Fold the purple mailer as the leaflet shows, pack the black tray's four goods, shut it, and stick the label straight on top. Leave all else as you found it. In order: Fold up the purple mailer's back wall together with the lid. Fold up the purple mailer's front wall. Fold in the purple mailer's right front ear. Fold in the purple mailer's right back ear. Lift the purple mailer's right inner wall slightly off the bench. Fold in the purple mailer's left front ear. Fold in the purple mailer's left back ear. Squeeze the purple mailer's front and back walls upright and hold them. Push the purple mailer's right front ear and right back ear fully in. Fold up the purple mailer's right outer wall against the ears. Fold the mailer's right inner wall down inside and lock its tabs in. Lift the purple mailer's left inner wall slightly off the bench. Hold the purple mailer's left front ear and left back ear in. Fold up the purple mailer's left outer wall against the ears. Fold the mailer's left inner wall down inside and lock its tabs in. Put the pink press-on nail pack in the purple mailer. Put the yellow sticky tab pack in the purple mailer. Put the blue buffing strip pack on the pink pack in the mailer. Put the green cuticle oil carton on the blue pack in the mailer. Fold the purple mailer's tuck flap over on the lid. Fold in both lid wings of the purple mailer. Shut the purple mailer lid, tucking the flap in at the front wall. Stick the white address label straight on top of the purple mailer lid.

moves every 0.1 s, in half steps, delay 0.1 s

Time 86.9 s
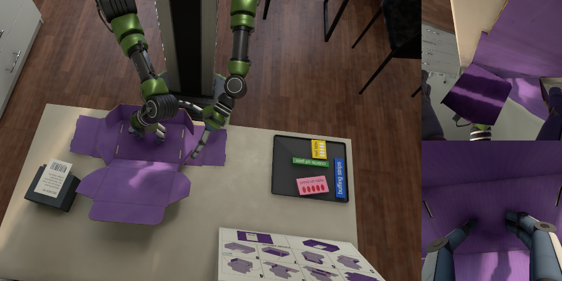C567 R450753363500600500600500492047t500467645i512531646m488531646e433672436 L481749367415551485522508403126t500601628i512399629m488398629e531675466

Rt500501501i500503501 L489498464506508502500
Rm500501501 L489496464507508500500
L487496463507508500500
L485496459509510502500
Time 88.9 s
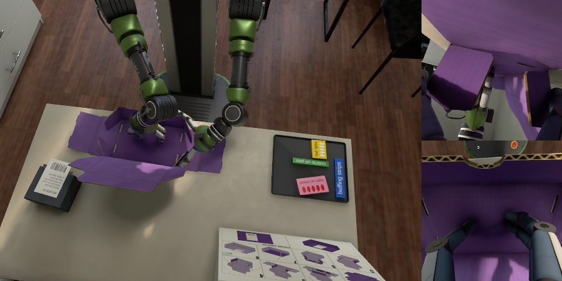C567 R450753362500600499600500492046t500467645i512530646m488529646e433672436 L474746357413548512494514401126t500603627i512399629m488398628e529676443

Rm500499500 L499498504497502500500
Rt500503500i500498500 L499498502
hold
hold
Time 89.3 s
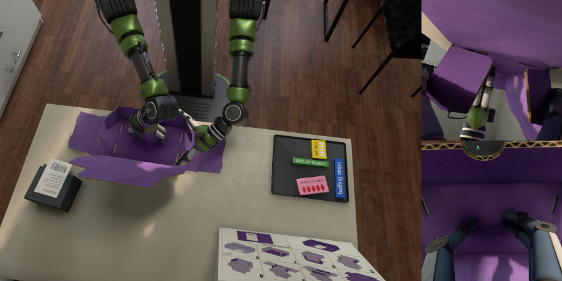C567 R450753362500600499600500492045t500467645i512530645m488528646e433672436 L474746357413548512493513401126t500603627i512399629m488397628e529676443

Lt500486512i500505505m500505505
Lt500485512i500512509m500514510
Lt500481514i500513510m500517512
Rt500504500 Lt500477514i500517511m500517511
Ri500497501m500500501 Li500516509m500518510
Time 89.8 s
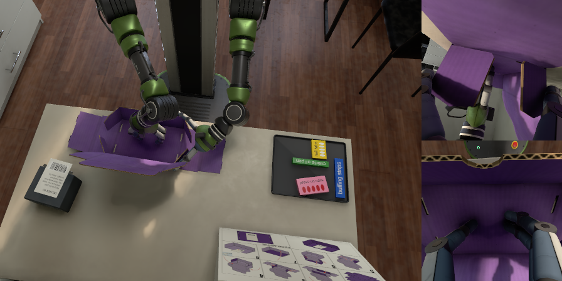C567 R450753362500600499600500492045t500466645i512530645m488528645e433672436 L475745356413548512494513401126t500594635i512407636m488406635e530676444

Rt500505500 Li500516509m500518510
Li500513507m500517508
Li500509505m500513506
Rt500504500i500499500 Li500505503m500511505
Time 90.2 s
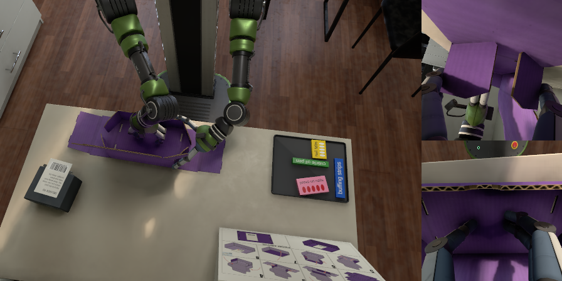C567 R451753362500600499600500492045t500466645i512529646m488527646e433672436 L475745356413548511494513401126t500590637i512418643m488417641e530676444

Rm500501500
Rt500503500m500502500
Ri500500501m500502501
Ri500499501
Rt500504500i500498501m500501501
Lt500506495i500496497m500500501
Lt500511491i500493495
Lt500514488i500491494m500501500
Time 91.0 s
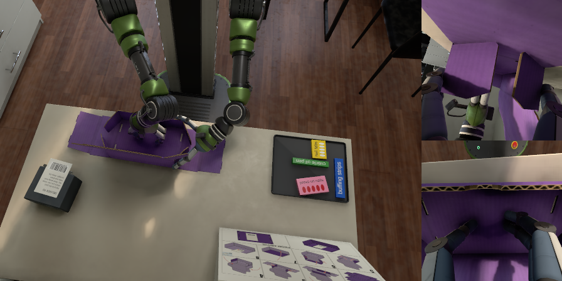C567 R450753362500600499600500492045t500467645i512530646m488527646e433672436 L474745357413548512494514401126t500595633i512415641m488415641e529676444

Rt500503500i500499500 Lt500509493i500496498
Lt500500501i500501501
Rt500502501i500499501 Lt500493507i500504503
Rm500501501 Lt500486512
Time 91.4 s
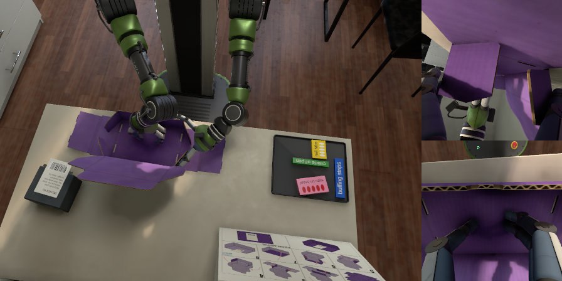C567 R450753362500600499600500492045t500467645i512530646m488528646e433672436 L474746356413548512493513401126t500602628i512413640m488415640e529676443

hold
Rt500502500 Lt500491508m501504502
Rt500502500m500502500 Lt499494505m501505503
Rt500501500i500501500 Lt499496503m502505502
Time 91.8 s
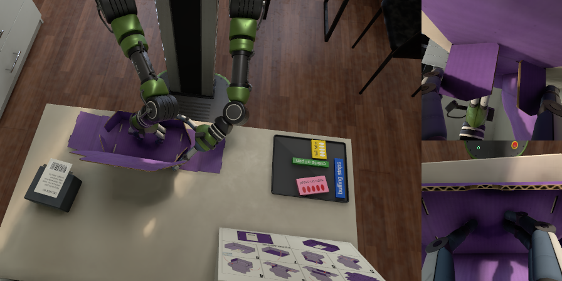C567 R450753362500600500600500492045t500467645i512529646m488527646e433672436 L474745356413548511495513401126t500596633i512414641m488416641e529676444

Ri500501501m500503501 Lt498496503m502504502
Lt498496502m502503501
Rt500502501i500500501m500502501 L495502504t498496503m503501501
Rt500503501i500499501m500501501
hold
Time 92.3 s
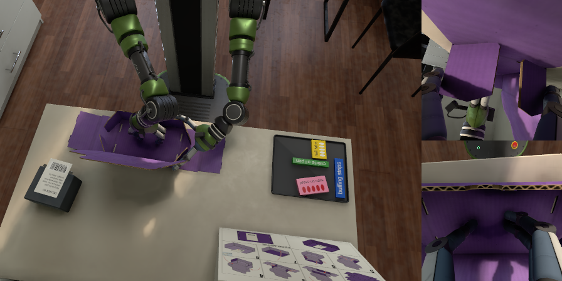C567 R450753362500600500600500492045t500467645i512530646m488528646e433672436 L474745357413548511494513401126t500597632i512414641m488416641e529676444

Rt500502500
Ri500500501m500502500 L495502504500506500500
Rt500501500 L492502504500508500500
Ri500501501m500503501 L490502503500510500500
L489502504500512500500
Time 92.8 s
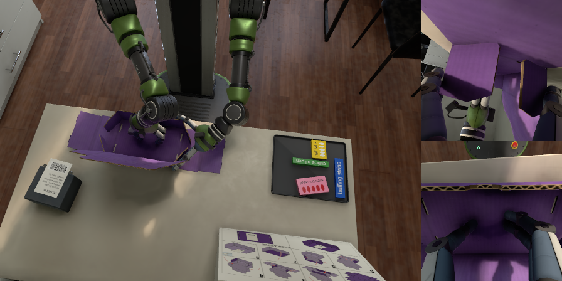C567 R450753362500600500600500492045t500466645i512529646m488528646e433672436 L474746357413548513492513401126t500598632i512414641m488416640e529676443

Ri500500501m500502501 L488502506500514500500
Rt500502501 L488502506500514500500
L488500506500514500500
L488500506500512500500
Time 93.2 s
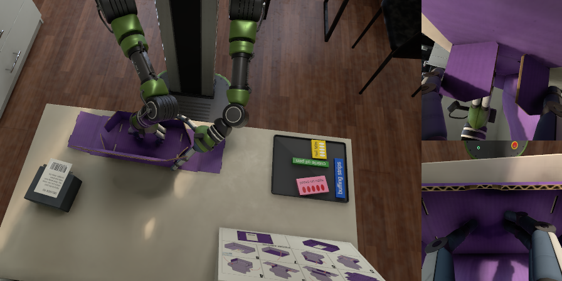C567 R450753362500600500600500492045t500466645i512529646m488528646e433672436 L474746357414548517488513402126t500599631i512414641m488416641e529676441

Rt500502500
Rt500502500i500501501
Ri500502501 L491500506500508500500m500501501
Rt500502500m500503501
hold
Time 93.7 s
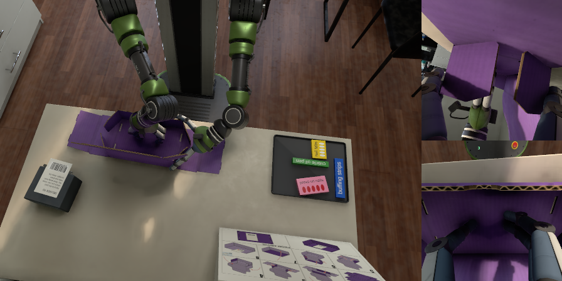C567 R450753362500600500600500491045t500466645i512528646m488527646e433672436 L473746357414548518487513402126t500599631i512414641m488415641e529676440

hold
Lt500488508i500506503m500507505
Lt500487509
hold
Lt500489508m500511506
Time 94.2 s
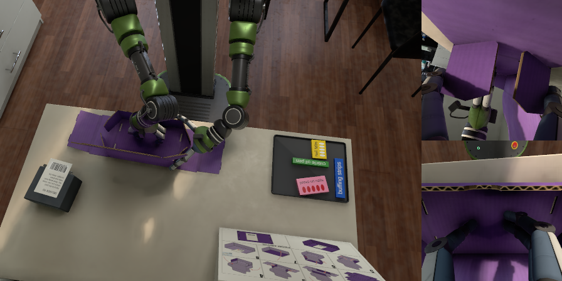C567 R450753362500600500600500491045t500466645i512528646m488527646e433672436 L473745357414548519486514402126t500597632i512419643m488414641e529676440

Li500502501
Li500503501
Li500503502m500510506
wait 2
Lt500499500i500491495m500492495
Lt500499500i500488492m500491493
Lt500500501m500494495
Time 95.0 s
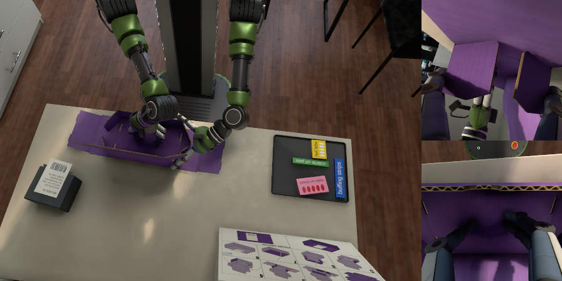C567 R450753362500600500600500491045t500466645i512529646m488527646e433672436 L473746357415548520486514402126t500600629i512412639m488406636e529676440

Li500495497m500494495
Ri500501501 Li500501501m500497497
Rm500502501 Li500504503m500499500
Rt500503501
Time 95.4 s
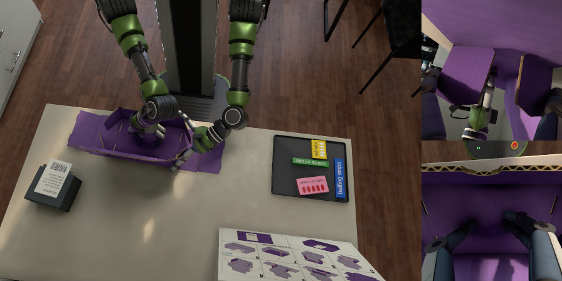C567 R450753362500600500600500491045t500466645i512528646m488527646e433672436 L473746357414548519486513402126t500603628i512409638m488402633e529676440

Li500505503m500507506
Li500507504m500513509
Li500509504m500513509
Rt500502500m500503501 Lm500508506
